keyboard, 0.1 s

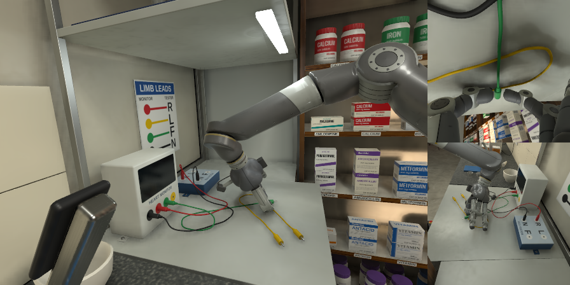R 151 340 698, 50 83 24, -7 -23 97, 16, tips 0 -21 158, 30 124 158, 0 18 160, -30 120 161. Base. Camera 352, -1 19 98, 100 6 0

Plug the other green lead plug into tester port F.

> k1 q1 ring 0 3 -2
